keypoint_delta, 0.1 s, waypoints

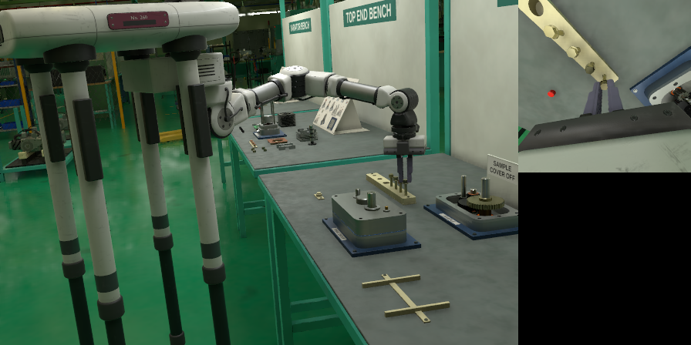R 387 416 1509, 0 100 -1, 93 0 -36, 12. Base. Camera 1309, -2 23 97, 100 9 0

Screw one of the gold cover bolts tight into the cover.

R498481498511501495489501504 B500500500
